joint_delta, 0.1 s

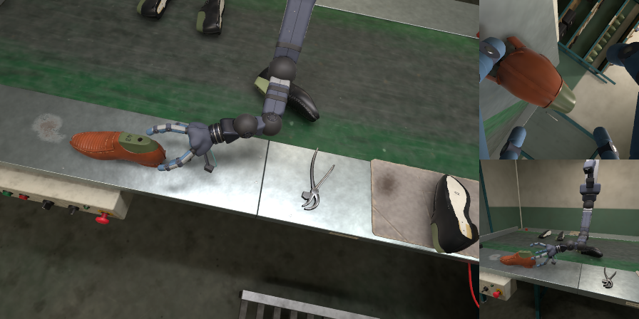R joints 2 36 60 68 -18 7, 535 -309 816, 36 -89 -27, -9 -33 94, 134, tips 0 -78 147, 71 0 147, 0 72 147, -71 0 147. Torso joints 227. Base. Camera 888 -79 1551, -45 0 -89, -19 98 9

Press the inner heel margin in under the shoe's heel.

R499501497501501503496t500504500i500500500m500499500r500500500 B500500500
